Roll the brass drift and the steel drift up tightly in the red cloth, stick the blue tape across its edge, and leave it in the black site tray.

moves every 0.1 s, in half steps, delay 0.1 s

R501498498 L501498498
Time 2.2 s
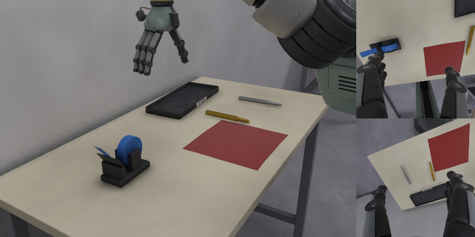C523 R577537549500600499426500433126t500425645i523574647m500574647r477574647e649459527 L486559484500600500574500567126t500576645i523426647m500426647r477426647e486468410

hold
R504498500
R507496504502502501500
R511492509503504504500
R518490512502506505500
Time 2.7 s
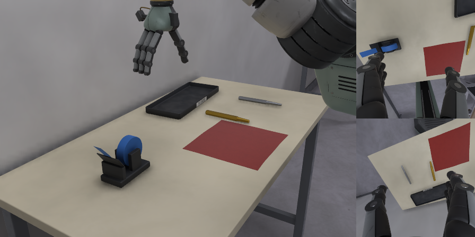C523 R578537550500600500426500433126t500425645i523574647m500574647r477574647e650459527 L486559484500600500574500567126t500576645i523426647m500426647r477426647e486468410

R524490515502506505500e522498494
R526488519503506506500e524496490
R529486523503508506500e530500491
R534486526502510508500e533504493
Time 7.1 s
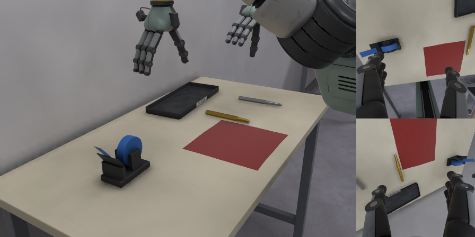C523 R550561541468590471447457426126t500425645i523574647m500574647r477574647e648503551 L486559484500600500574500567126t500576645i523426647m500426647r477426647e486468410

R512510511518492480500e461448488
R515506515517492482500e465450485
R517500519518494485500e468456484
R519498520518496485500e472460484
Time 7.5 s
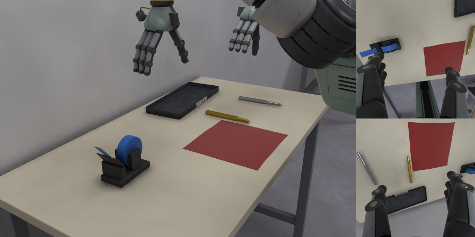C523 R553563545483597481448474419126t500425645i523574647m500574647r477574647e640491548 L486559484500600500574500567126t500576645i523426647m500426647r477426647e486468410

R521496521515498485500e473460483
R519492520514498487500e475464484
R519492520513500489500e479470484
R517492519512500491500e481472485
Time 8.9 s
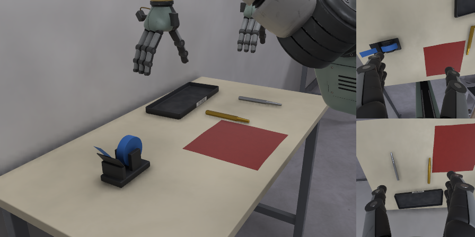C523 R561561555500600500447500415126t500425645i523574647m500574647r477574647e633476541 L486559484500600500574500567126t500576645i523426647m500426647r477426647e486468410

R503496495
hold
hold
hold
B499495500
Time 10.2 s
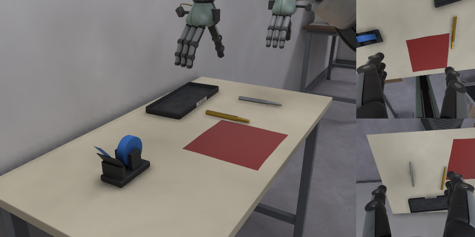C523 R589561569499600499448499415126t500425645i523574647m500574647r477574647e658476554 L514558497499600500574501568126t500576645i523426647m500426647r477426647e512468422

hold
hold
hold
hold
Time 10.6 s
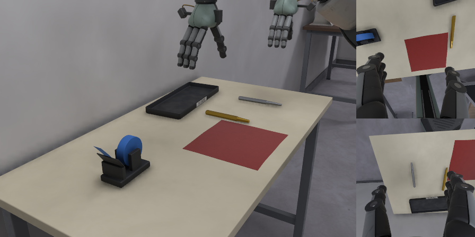C523 R589561568500600500448500415126t500425645i523574647m500574647r477574647e661476556 L514559497500600500573500568126t500576645i523426647m500426647r477426647e516468423

hold
hold
hold
hold
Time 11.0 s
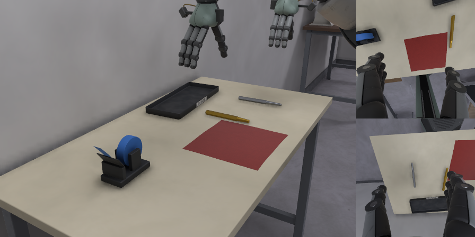C523 R590561569500600500448500415126t500425645i523574647m500574647r477574647e662476556 L515558498500600500574500568126t500576645i523426647m500426647r477426647e516468424

hold
Li500498499r500498499
Li500490495r500490495
Li500486493r500486493
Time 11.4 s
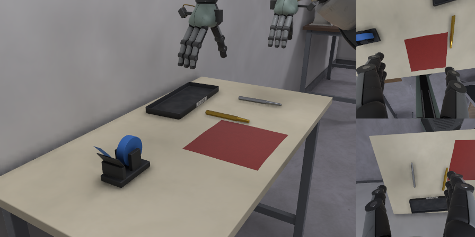C523 R589561569500600500448500415126t500425645i523574647m500574647r477574647e662476556 L515559498500600500574500568126t500576645i523425646m500426647r477425646e516468424

Li500480489r500480489
Li500485491r500485491
Li500487491r500487491
Li500491493r500491493
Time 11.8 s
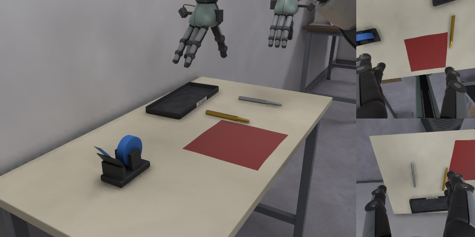C523 R590561569500600500448500415126t500425645i523574647m500574647r477574647e662476556 L515559498500600500574500568126t500576645i523405635m500426647r477405635e516468424

hold
hold
Ri500503499r500503499
Ri500511495r500511495
Ri500520489r500520489
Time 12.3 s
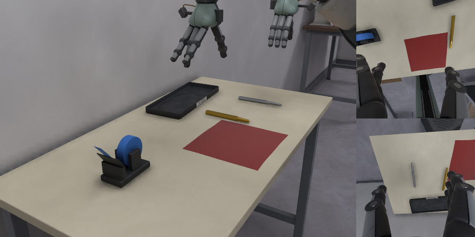C523 R590561569500600500448500415126t500425645i523575646m500574647r477575646e662476556 L515559498500600500574500568126t500576645i523398630m500426647r477398630e516468424

Ri500519489r500519489
Ri500516489r500516489
Ri500511491r500511491
Ri500507494r500507494
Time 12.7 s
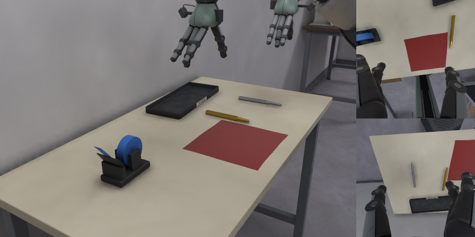C523 R590561569500600500448500415126t500424645i523597634m500574647r477597634e662476556 L515559498500600500574500568126t500576645i523398630m500426647r477398630e516468424

hold
hold
R496512503t500504500i500501499m500496500r500501499 L508508511500498500500t500496500m500504500
R490532510t500507500m500493500e478508502 L515524531500496500500t500493500m500507500
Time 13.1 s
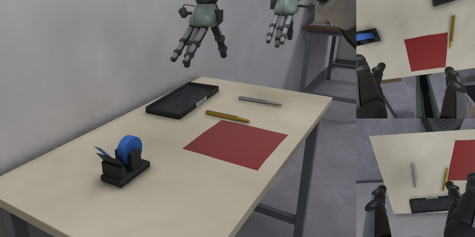C523 R589561569500600500448500415126t500425645i523602629m500574647r477602629e662476556 L515559498500600500573500568126t500575645i523398630m500426647r477398630e516468424

R482552520t500510500m500491500e469516506 L521540553500494500500t500490500m500510500
R477566524t500511500m500490500e464530512 L524548564500492500500t500490500m500510500
R476576528t500509500m500490500e458540513 L527554570500492500500t500491500m500510500
R476576528502500501500t500508499m500489499 L530554569502492501500t500492500m500510500
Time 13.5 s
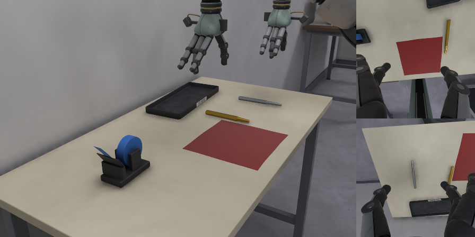C523 R585573573500600499448499415108t500436646i523602629m500562647r477602629e656480558 L519568510500600500570500571108t500564646i523398630m500438647r477398630e517472435

R475576525t500506499m500489499 L530552569502492501500t500494500m500511500
R476574523502500501500t500506500m500489500 L528550568502492501500t500494499m500511500
R477568524t500507500m500490498 L530554569502492501500t500494499m500511498
R482556520t500508500m500489494 L527554570502492501500t500493499m500511493
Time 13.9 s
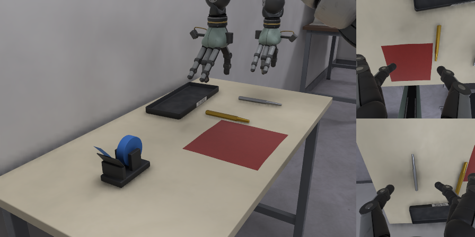C523 R580590580500600500447500415087t500443645i523602629m500548646r477602629e648490560 L526580525500600500566500576087t500556645i523398630m500451647r477398630e523481451

R487536511t500509499m500489489 L527552570502490501500t500492500m500511489
R496514503t500509498m500489486 L528552568502490501500t500491499m500510486
Rt500509495m500490490 L528548561502492501500t500491496m500510490
Rt500509492m500495495 L523540554501494498500t500491493m500506495
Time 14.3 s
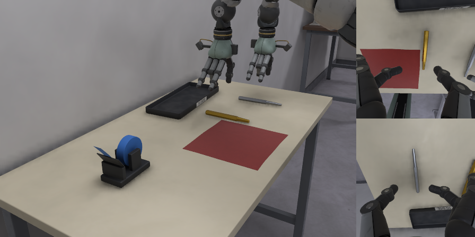C523 R577597582500600500447500415062t500453644i523602629m500533633r477602629e643495561 L532592541500600500560500580064t500548645i523398630m500467634r477398630e532492467

Rt500509490m500497499 L515526536t500491490m500504499
Rt500509488m500496500 L507512513502498501500t500490487m500504500
Rt500509491 Lt500490490
Rt500508496m500499500 Lt500491494
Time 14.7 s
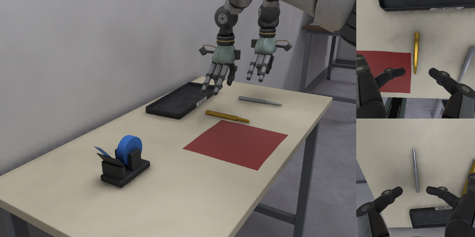C523 R577597582500600500448500415044t500466632i523602629m500528631r477602629e644495561 L535597548500600500558500581044t500535633i523398630m500473631r477398630e540500475

Rt500501503i500499501m500491497r500499501 Lt500501504i500500499m500505498r500500499
Rt500495503i500501500m500499500r500501500 Lt500496503i500502502m500514494r500502502
Rt500498499 Lt500503499i500499499m500499500r500499499
Rt500502497 L501498494t500499497i500497497r500497497
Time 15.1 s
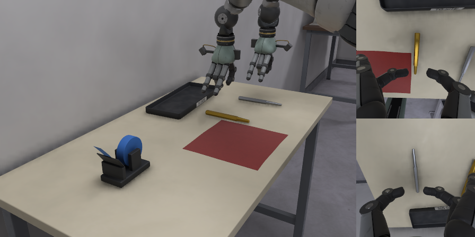C523 R577597582500600500448500415038t500467631i523603629m500523630r477603629e644495561 L534597548500600500558500581031t500530632i523401632m500481628r477401632e540500474

Rt500503498i500499501r500499501 Lt500498498
Rm500501500 Lt500497499i500496496r500496496
Rt500503499m500499499 Li500497498r500497498
Rt500503500m500501500
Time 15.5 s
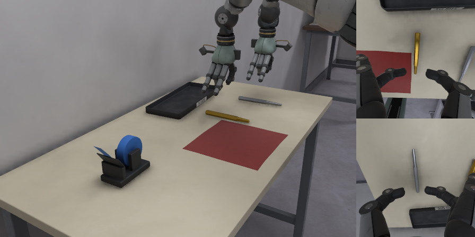C523 R577597582500600500448500415038t500470629i523603629m500525631r477603629e644495561 L534597547500600500558500581037t500529629i523400632m500474630r477400632e540500474

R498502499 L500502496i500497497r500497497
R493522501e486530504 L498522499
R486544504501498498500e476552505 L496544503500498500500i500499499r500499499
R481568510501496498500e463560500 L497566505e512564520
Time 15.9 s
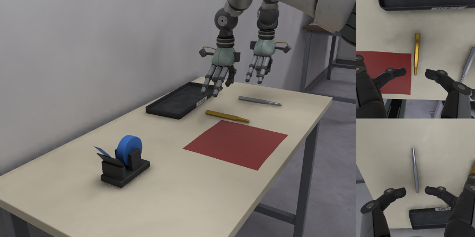C523 R576600583500600500448500415036t500472629i523603629m500526631r477603629e643497561 L534600547500600500558500582036t500528629i523397629m500474630r477397629e540501475

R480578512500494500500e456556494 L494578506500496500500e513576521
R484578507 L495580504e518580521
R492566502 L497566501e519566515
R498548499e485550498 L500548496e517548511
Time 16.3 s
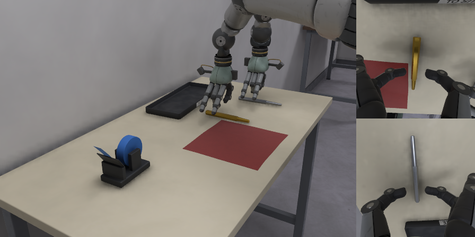C523 R572617585500600499450500413036t500472629i523603629m500526631r477603629e636509561 L533617549500600499556500583036t500528629i523397629m500474630r477397629e542515478

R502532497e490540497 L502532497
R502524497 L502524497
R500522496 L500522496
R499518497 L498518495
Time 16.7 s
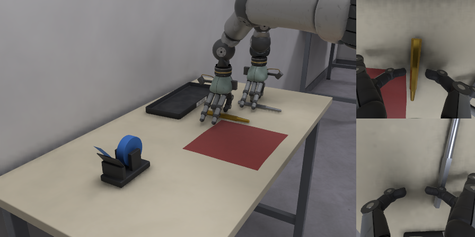C523 R572624585500600500450500413036t500472629i523603629m500526631r477603629e634517561 L533625549500600499556500583036t500528629i523397629m500474630r477397629e545522479

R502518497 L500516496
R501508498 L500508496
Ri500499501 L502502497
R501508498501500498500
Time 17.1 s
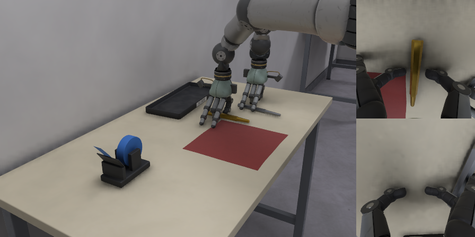C523 R572626585500600500450500413035t500472629i523605627m500525630r477603629e634518561 L533627549500600500556500583036t500528629i523397629m500474630r477397629e546525480

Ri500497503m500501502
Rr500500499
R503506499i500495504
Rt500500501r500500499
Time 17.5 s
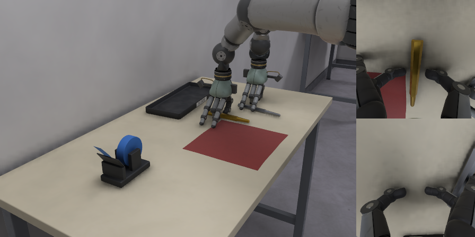C523 R572626585500600500450500413035t500472628i523605627m500525629r477602629e633519561 L533627549500600500556500583036t500528629i523397629m500474630r477397629e546525480

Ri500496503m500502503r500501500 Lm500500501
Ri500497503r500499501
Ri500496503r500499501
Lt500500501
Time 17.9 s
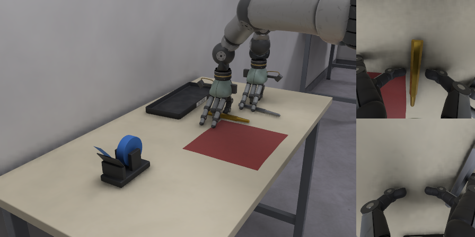C523 R572626585500600500450500413035t500473629i523602629m500525630r477603629e633519561 L533627549500600500556500583036t500528629i523397629m500474630r477397629e546525480

Rt500499501i500497502r500499501 Lt500498501m500502501
R503500499i500499501m500503503 Lt500495500m500505500
R503494499i500501500 L500498496
R501486498r500501499 L500500496m500505500
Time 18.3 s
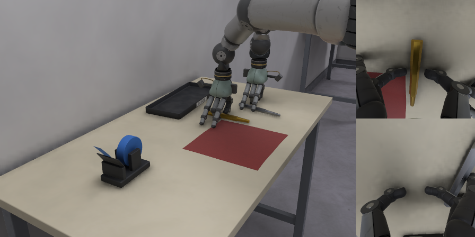C523 R572626585500600500450499413036t500472629i523601630m500526631r477600631e633518561 L533627549500600500556500583031t500525629i523397629m500477630r477397629e546525480

R502478497 Lt500497500m500505500
R500474496t500500499m500500499r500504496 Lm500505500
R500476496i500501499m500499498r500504496 Lt500497500m500505500
R499476497i500501499 Lt500497500m500499500
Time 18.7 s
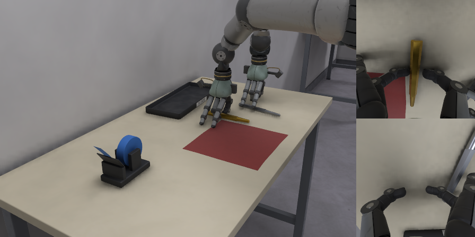C523 R572622585500600500450500413038t500472629i523602630m500527632r477600632e634516561 L533627549500600500556500583023t500522629i523397629m500482630r477397629e546525480

R501474498m500499499 Lt500496500
R501472498 Lt500496500m500498500
R500468496 Lt500496500
R500466496 Lt500496500
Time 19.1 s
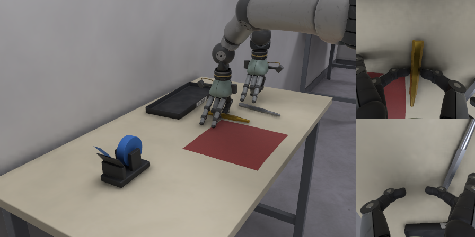C523 R572617585500600500450500413036t500472629i523603629m500526631r477600632e635513562 L533627549500600500556500583020t500519629i523397629m500481630r477397629e546525480

R499464497
R501466498 Lt500502500
R499464497 Lt500499499i500502502m500506498r500502502
R500464496 Lt500495497i500506505m500512495r500506505
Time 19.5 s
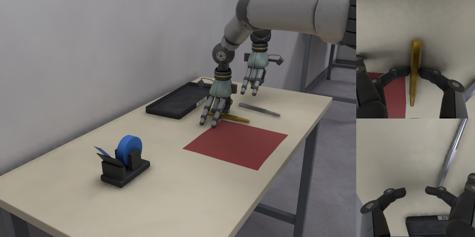C523 R572610585500600500450500413036t500472629i523603629m500526631r477600632e637509562 L533627549500600500556500583018t500517628i523397629m500481630r477397629e546525480

R502464497 L500498496t500492496m500515493
R501464498 L500490496t500492496i500506505r500506505
R501468498 L502480497t500491496i500506505m500513494r500506505
R500470496 L500476496i500506505r500506505
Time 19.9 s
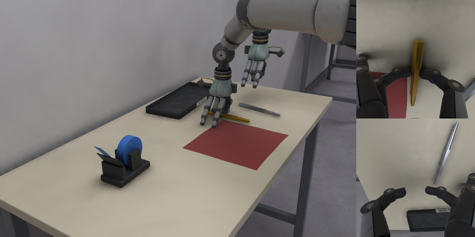C523 R572602585500600500450500413036t500472629i523603629m500526631r477600632e638505561 L533626549500600499556501583011t500515628i523403634m500487629r477402633e546525480

R500472496 L500470496t500491496i500507505m500512494r500507505
R500476496 L500456496t500491495i500507505m500513493r500507505
R501480494e491488495 L497440489501496498500t500490495r500507504
R499488486500502500500 L491432467500484500500i500504502r500506504
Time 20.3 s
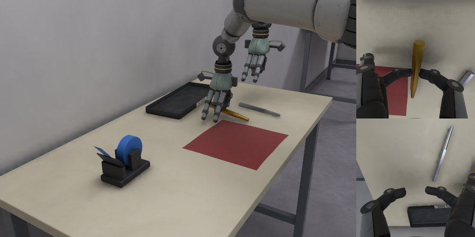C523 R572597585500600500450500413036t500472629i523603629m500526631r477600632e639502561 L533619549500600500556500583011t500515629i523411640m500486629r477410639e544520479

R497494476500504500500 L484436443497470501500i500501501r500505503
R497498469500506500500 L478454424496456500500i500501501m500514493r500505502
R496498466500508500500 L473470412496448500500i500502501r500502501
R495500463500508500500 L471482408495446502500i500500499r500502501
